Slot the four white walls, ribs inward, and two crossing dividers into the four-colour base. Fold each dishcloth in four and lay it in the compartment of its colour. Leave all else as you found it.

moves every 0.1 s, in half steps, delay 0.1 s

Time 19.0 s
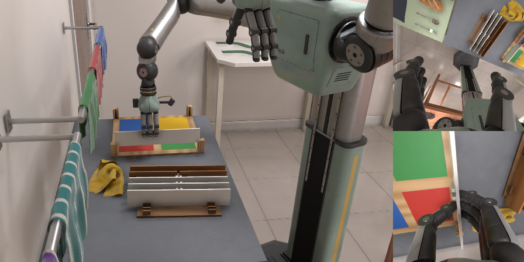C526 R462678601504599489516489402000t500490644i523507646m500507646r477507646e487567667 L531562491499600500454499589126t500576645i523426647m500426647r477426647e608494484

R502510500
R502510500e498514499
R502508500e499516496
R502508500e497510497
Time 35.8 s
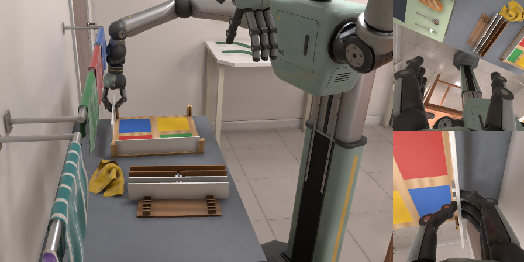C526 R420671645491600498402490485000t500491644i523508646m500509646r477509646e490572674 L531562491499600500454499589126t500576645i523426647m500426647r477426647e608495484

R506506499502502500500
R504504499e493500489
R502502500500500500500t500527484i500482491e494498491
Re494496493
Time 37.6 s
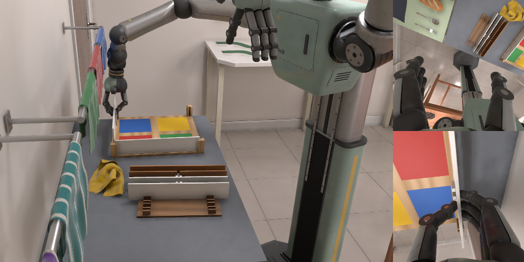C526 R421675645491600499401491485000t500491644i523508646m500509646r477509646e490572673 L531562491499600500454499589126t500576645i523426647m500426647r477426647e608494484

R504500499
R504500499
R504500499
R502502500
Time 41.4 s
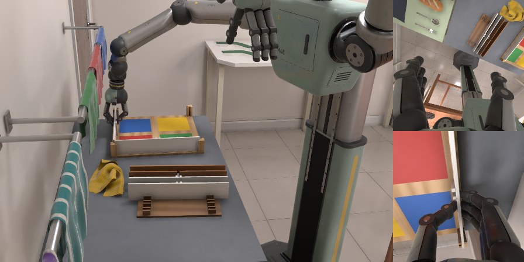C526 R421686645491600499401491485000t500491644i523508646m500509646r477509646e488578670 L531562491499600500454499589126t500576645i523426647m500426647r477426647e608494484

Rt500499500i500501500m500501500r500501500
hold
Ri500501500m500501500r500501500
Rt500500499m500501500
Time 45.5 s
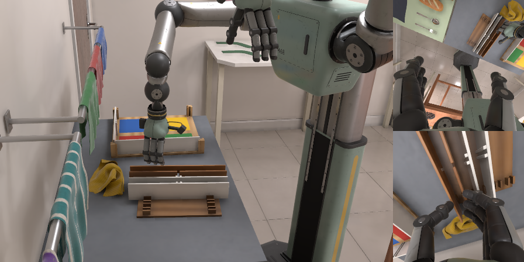C526 R473674547499600499482499402017t500482645i523517646m500517647r477517646e479570614 L531562491499600500454499589126t500576645i523426647m500426647r477426647e608494484

R542500424502474500500
R537504438502478500500
R529512450500482500500
R514520474500490500500
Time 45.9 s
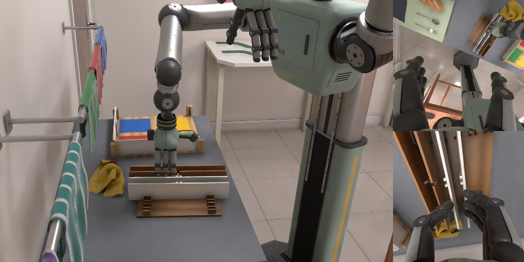C526 R482675531500600500502500400017t500482645i523517646m500517647r477517646e484571598 L531563491499600501454499589126t500576645i523426647m500426647r477426647e608494484

R507524494
R501514504
hold
hold
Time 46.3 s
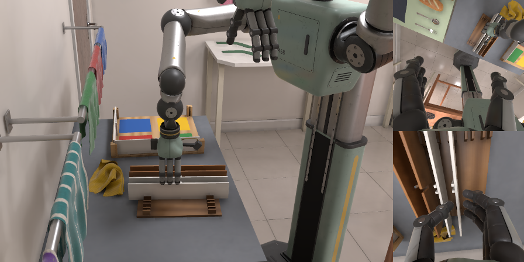C526 R484679528500600501506501400017t500482645i523517646m500517647r477517646e486574593 L531563491499600501454499589126t500576645i523426647m500426647r477426647e608494484

hold
hold
hold
hold
R499500504
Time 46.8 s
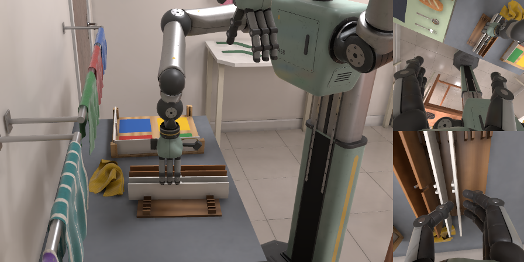C526 R484679528500600500506500400017t500482645i523517646m500517647r477517646e486574593 L531563491499600501454499589126t500576645i523426647m500426647r477426647e608494484

hold
hold
hold
R502504501
R502510501e505500495
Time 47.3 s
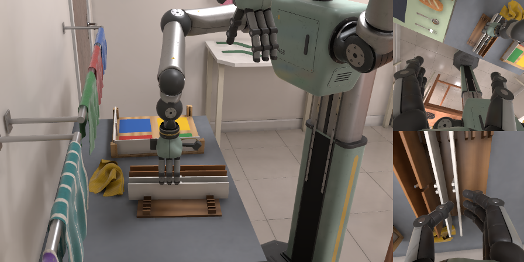C526 R484679528500600500506500400017t500482645i523517646m500517647r477517646e486574594 L531563491499600501454499589126t500576645i523426647m500426647r477426647e608494484

R501514504
R501514504
R502516501
R502516501498498500500
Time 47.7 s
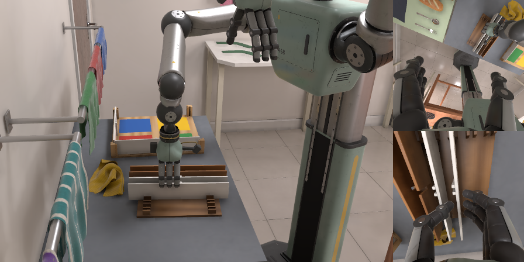C526 R484682528500600500506500400017t500482645i523517646m500517647r477517646e486575593 L531563491499600501454499589126t500576645i523426647m500426647r477426647e608494484

R500514502
R501512504500500500500
R502510501
R500508502
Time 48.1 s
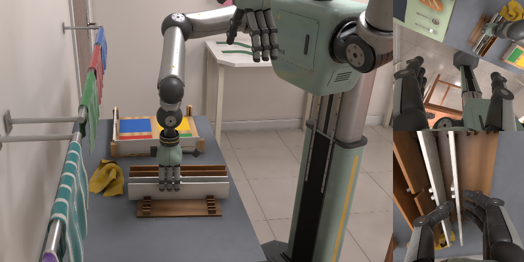C526 R484686528500600500507500400017t500482645i523517646m500517647r477517646e486577593 L531563491499600501454499589126t500576645i523426647m500426647r477426647e608494484

hold
hold
Rt500501500i500499500m500498500r500499500
Rt500504500i500495500m500495500r500496500
hold
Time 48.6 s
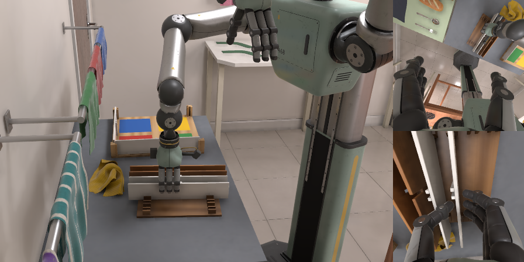C526 R483687528500600500507500400017t500482645i523517646m500516647r477517646e487578592 L531563491499600501454499589126t500576645i523426647m500426647r477426647e608494484

R502498501t500504500i500495500m500495500r500495500
Rt500504500i500495500m500495500r500495500
Rt500504500i500495500m500495500r500495500
Rt500504500i500495500m500495500r500495500
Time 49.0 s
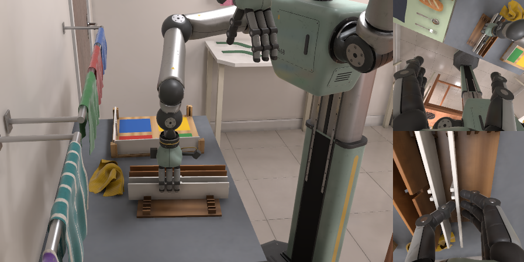C526 R484687528500600500507500400007t500486644i523511647m500511647r477512646e487578592 L531563491499600501454499589126t500576645i523426647m500426647r477426647e608494484

Rt500499500i500495500m500495500r500495500
Ri500500499m500500499r500495500
Rt500512495i500494497m500494497r500495497
Rt500525488i500489495m500489495r500491495
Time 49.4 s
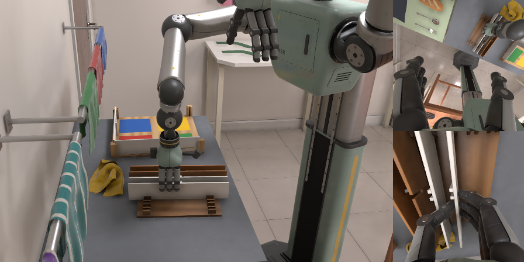C526 R484687528500600500507500400004t500486645i523508647m500508647r477508647e487578592 L531563491499600501454499589126t500576645i523426647m500426647r477426647e608494484

Rt500533480i500484492m500484492r500486492
Rt500530481m500483492r500485492
Ri500483492r500483492
Rm500482491
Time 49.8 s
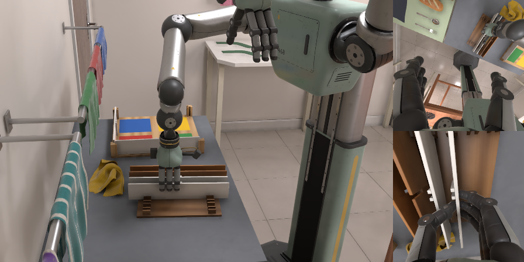C526 R484687528500600500507500400000t500490644i523507646m500507646r477507646e487578592 L531563491499600501454499589126t500576645i523426647m500426647r477426647e608494484

Rt500528482
hold
R501496504
R501486504
R500472502
R501456504
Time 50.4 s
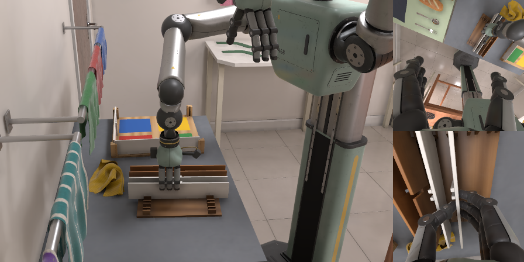C526 R484687528500600500507500400000t500490644i523507646m500507646r477507646e486577593 L531563491499600501454499589126t500576645i523426647m500426647r477426647e608494484

R503444503
R502428501
R501422506500498500500
R497434523500488498500e492454527
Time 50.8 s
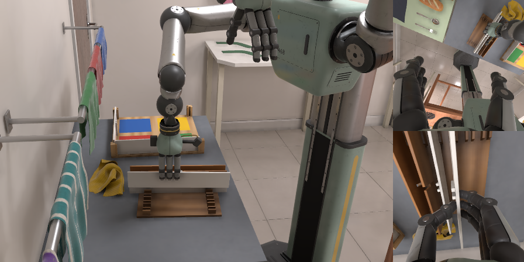C526 R484677528500600500507500400000t500490644i523507646m500507646r477507646e485571595 L531563491499600501454499589126t500576645i523426647m500426647r477426647e608494484

R494458543500476498500
R489476558500468498500
R489492564500464498500
R489498566500462498500
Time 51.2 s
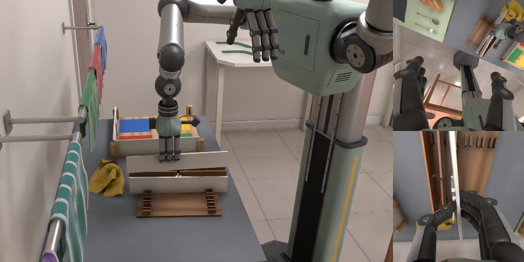C526 R482664534500600499519499402000t500490644i523507646m500507646r477507646e482562604 L531563491499600501454499589126t500576645i523426647m500426647r477426647e608494484

R489498564500462498500
R489498564500464498500
R490498562499464496500e496488550
R490498562499464496500e497486550
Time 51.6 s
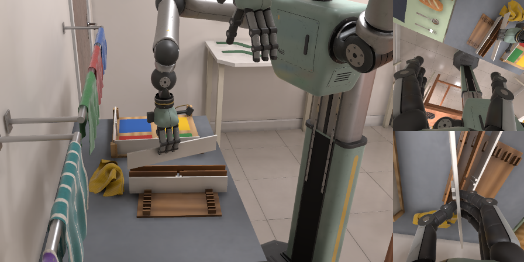C526 R479664550502600499549498413000t500490644i523507646m500507646r477507646e480560617 L531562491499600501454499589126t500576645i523426647m500426647r477426647e608494484

R490498562498464499500e500486551
R491498564498464499500
R489496566500462498500
R489498564500462498500
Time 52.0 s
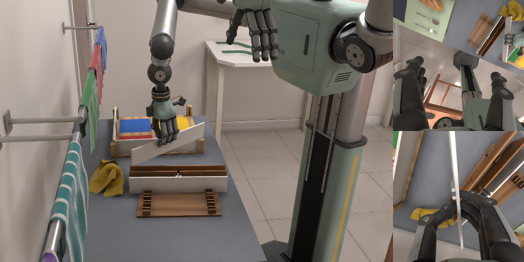C526 R477664562505600498569495428000t500490644i523507646m500507646r477507646e479557630 L531563491499600501454499589126t500576645i523426647m500426647r477426647e608494484

R489498564500462498500
R491498564500462498500
R489498564500462498500
R489498564500462498500e509506553
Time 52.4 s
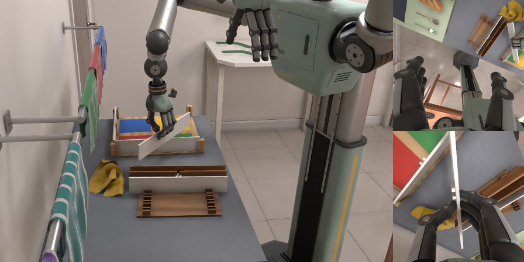C526 R473664578507600499588493454000t500490644i523507646m500507646r477507646e481555642 L531562491499600501454499589126t500576645i523426647m500426647r477426647e608494484

R489498564500464498500e510510551
R491498564500464500500
R491498564500462500500
R491496564500462498500e515508546
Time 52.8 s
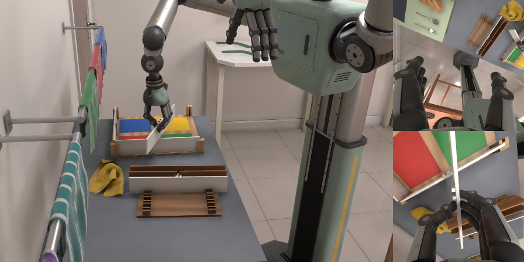C526 R471664592509600500598492480000t500490644i523507646m500507646r477507646e483556654 L531563491499600501454499589126t500576645i523426647m500426647r477426647e608495484

R492498563500462498500e515516548
R494498563500462500500e516508543
R495500565500462500500e518500539
R497500564500462500500
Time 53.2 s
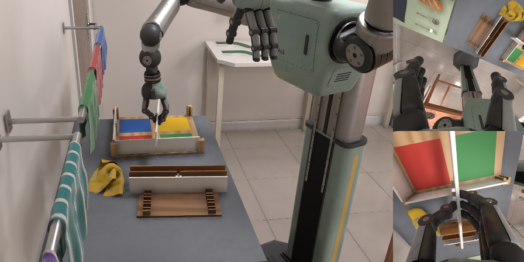C526 R468664606510600502599490509000t500490644i523508646m500507646r477507646e487558665 L531562491499600500454499589126t500576645i523426647m500426647r477426647e608494484

R496498563502462500500
R498498562502464501500
R498498560500464502500
R500500562500464500500t500527483i500482491r500483491
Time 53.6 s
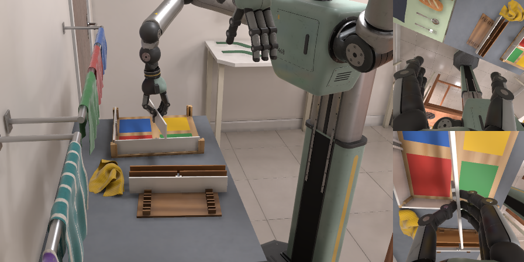C526 R467664620509599505592490537000t500490644i523507646m500507646r477507646e492558674 L531562491499600501454499589126t500576645i523426647m500426647r477426647e608494484

R499500564502462500500
R501500566502462501500e528518539
R500500562500462502500
R501500564500462500500
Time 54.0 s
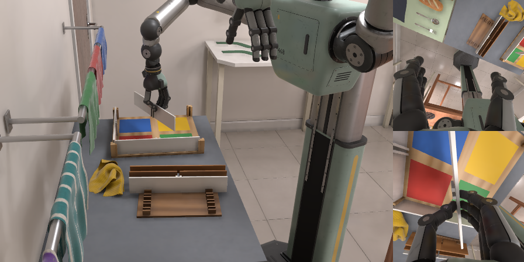C526 R466665634508599507578490562000t500490644i523507646m500507646r477507646e498561683 L531562491499600501454499589126t500576645i523426647m500426647r477426647e608494484

R499498564502462501500
R501498564502462501500
R501498564500464500500
R500500562500464500500
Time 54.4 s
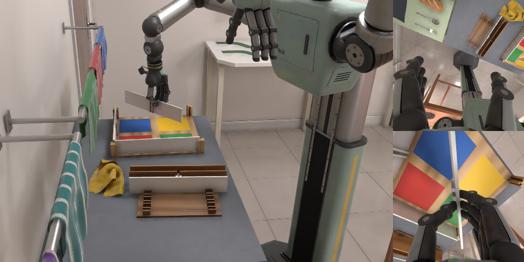C526 R465665649505599509557490582000t500490644i523507646m500507646r477507646e506565692 L531562491499600500454499589126t500576645i523426647m500426647r477426647e608495484

R501500564502462501500
R501498564502462501500
R499498566500462502500
R499500566500462502500
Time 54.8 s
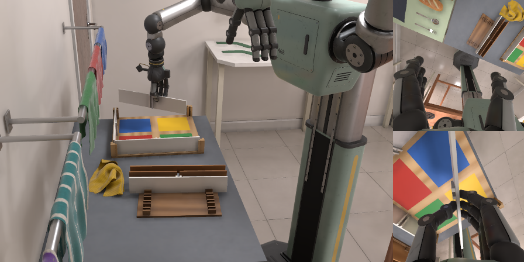C526 R464665663503599510532490594000t500490644i523507646m500507646r477507646e514570700 L531562491499600501454499589126t500576645i523426647m500426647r477426647e608495484

R501500564502462500500
R501498566502460500500e534512521
R500498562500462502500e533504519 Le495498497
R500504553500468502500
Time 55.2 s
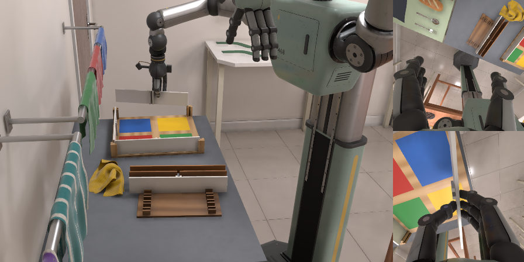C526 R464666677500600510503490599000t500490644i523507646m500507646r477507646e523575705 L531562491499600501454499589126t500576645i523426647m500426647r477426647e608494484

R503508540502476501500
R501512520502488501500
R502518508500496500500
R502512500
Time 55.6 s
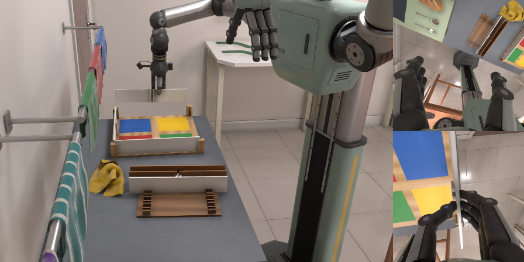C526 R463668686498599510485490598000t500490644i523507646m500507646r477507646e528575708 L531562491499600500454499589126t500576645i523426647m500426647r477426647e608494484

hold
R503498497
hold
hold
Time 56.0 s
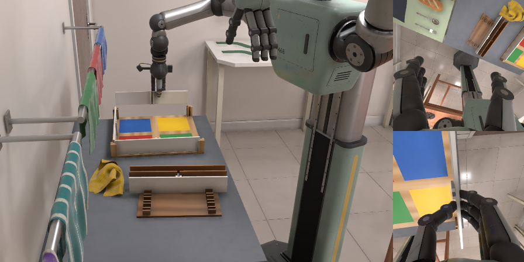C526 R463670686498600510485490598000t500490644i523507646m500507646r477507646e527575708 L531563491499600500454499589126t500576645i523426647m500426647r477426647e608494484

hold
hold
R503496495
hold
hold
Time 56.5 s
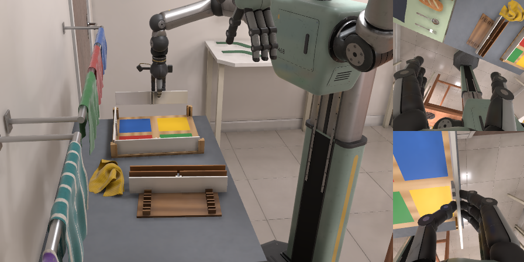C526 R463670686498600510485490598000t500490644i523507646m500507646r477507646e527575707 L531562491499600500454499589126t500576645i523426647m500426647r477426647e608494484

hold
R506502499502498501500
R508508498504496501500
R508510498504498501500
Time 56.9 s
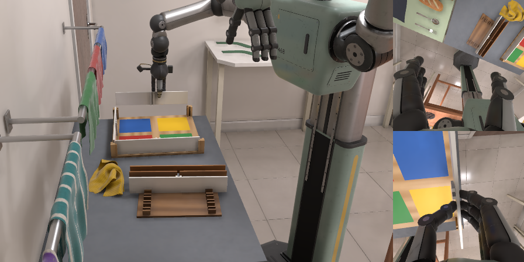C526 R464671686497599511484489598000t500490644i523507646m500507646r477507646e527575707 L531562491499600500454499589126t500576645i523426647m500426647r477426647e608494484

R503508497
R504504499
R504500499
hold
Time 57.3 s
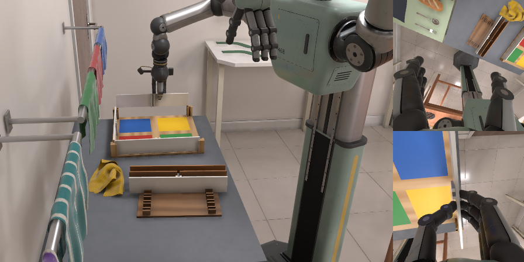C526 R464673686497599512484487598000t500490644i523507646m500507646r477507646e527575707 L531562491499600500454499589126t500576645i523426647m500426647r477426647e608494484

hold
Rt500527484i500481490r500482490
R502498500
R502498500502500500500
R502500500
hold
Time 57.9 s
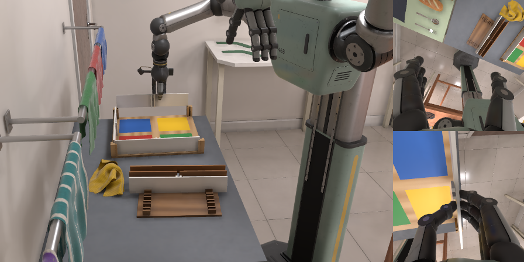C526 R464673686497599513483487598000t500490644i523507646m500507646r477507646e526575707 L531562491499600500454499589126t500576645i523426647m500426647r477426647e608494484

R502500500
R501500498
R503502497
hold
